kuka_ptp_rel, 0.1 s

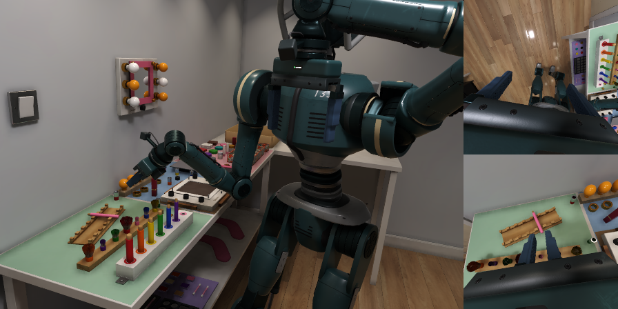R joints 1 5 12 128 -30 -98 37, 380 -430 154, 32 -64 -70, -88 -47 3, 19. L joints 133 43 -102 107 -55 98 -117, 379 173 438, 0 0 -100, 0 -100 0, 110. Torso joints 456. Base. Camera 894 518 556, -68 -68 -27, -71 70 5

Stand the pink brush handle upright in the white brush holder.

R: PTP_REL {A1 3.18, A2 2.04, A3 3.31, A4 -3.93, A5 5.42, A6 -0.88, A7 -3.49}
